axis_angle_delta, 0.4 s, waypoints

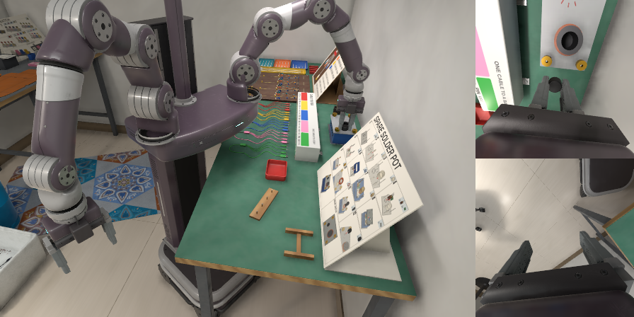R 239 -500 939, 0 0 -100, 0 100 0, 94. L 347 479 907, 1 1 -100, 86 51 1, 25. Base. Camera 756 -555 1482, -57 58 -58, 71 70 0

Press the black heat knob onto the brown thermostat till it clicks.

right position: 0.0 0.1 0.1
left position: -5.1 8.5 0.7; rotation: -0.11 0.07 0.99 2.8; gripper: 0.0
base: 0.0 0.0 0.0
